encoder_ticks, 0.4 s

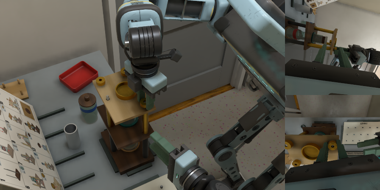R joints 139 14 -77 83 104 -108 -121, 509 -40 295, 0 0 -100, -23 97 0, 26. L joints 90 51 -55 112 132 -28 34, 536 71 265, 24 -97 0, -1 0 100, 36. Torso joints 312. Camera 793 544 1066, -28 -59 -75, -90 43 -1
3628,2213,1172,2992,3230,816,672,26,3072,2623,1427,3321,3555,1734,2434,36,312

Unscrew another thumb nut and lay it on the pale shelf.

3653,2221,1135,2992,3253,842,931,41,3073,2623,1427,3321,3555,1734,2434,36,312
